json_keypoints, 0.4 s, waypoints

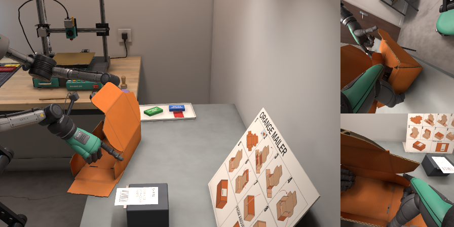R 489 -113 923, 4 49 -87, 91 -38 -17, 96, tips 17 -30 114, 24 141 100, 6 34 78, -9 31 73, -18 32 87. L 575 99 883, 50 -4 -86, 28 95 11, 35, tips 15 -22 125, 21 -71 125, 4 -72 126, -12 -73 121, -27 -75 109. Base. Camera 691 -1222 1571, 4 91 -41, 100 -4 -1
{"right": {"points": [483.7, -172.1, 1027.5, 435.9, -91.1, 933.1, 541.5, -134.8, 913.3], "thumb": [17.1, -30.3, 114.4], "index": [23.7, 141.0, 100.2], "middle": [6.0, 33.7, 78.5], "ring": [-8.9, 30.8, 73.1], "little": [-18.0, 31.6, 87.4]}, "left": {"points": [514.3, 104.7, 986.8, 582.3, 125.8, 886.3, 567.1, 73.1, 880.1], "thumb": [15.2, -21.6, 124.5], "index": [21.0, -71.4, 125.5], "middle": [4.0, -72.1, 125.6], "ring": [-12.5, -72.5, 121.5], "little": [-27.4, -74.8, 109.2]}, "base": [0.0, 0.0, 0.000]}

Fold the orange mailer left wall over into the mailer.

{"right": {"points": [484.2, -171.4, 1025.1, 435.7, -90.1, 931.3, 541.0, -134.1, 910.5], "thumb": [17.8, -30.5, 114.4], "index": [28.2, 147.9, 90.6], "middle": [6.1, 34.0, 77.5], "ring": [-8.9, 30.6, 74.1], "little": [-16.2, 30.9, 81.0]}, "left": {"points": [514.3, 105.6, 978.5, 582.8, 128.7, 878.7, 567.3, 75.5, 871.4], "thumb": [15.2, -21.8, 124.5], "index": [22.9, -74.2, 126.4], "middle": [4.0, -72.4, 125.6], "ring": [-12.4, -72.6, 121.4], "little": [-27.5, -75.0, 109.2]}, "base": [0.3, 0.0, 0.000]}
